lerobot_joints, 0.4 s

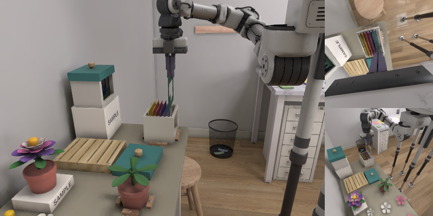R joints 78 105 -68 126 -64 98 -43, 581 -66 237, 0 1 -100, -99 -11 0, 1. Torso joints 609. Base. Camera 370 741 433, 27 -89 -36, -96 -28 -3
{"j1.pos": 78.1, "j2.pos": 104.8, "j3.pos": -67.8, "j4.pos": 126.2, "j5.pos": -64.3, "j6.pos": 98.1, "j7.pos": -43.5, "grip.pos": 1, "t1.pos": 608.9, "forward.pos": 0.0, "left.pos": 0.0, "turn_left.pos": 0.0}

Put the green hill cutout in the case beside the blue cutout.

{"j1.pos": 78.4, "j2.pos": 102.7, "j3.pos": -71.4, "j4.pos": 128.5, "j5.pos": -68.0, "j6.pos": 96.0, "j7.pos": -43.1, "grip.pos": 0, "t1.pos": 608.9, "forward.pos": 0.0, "left.pos": 0.0, "turn_left.pos": 0.0}
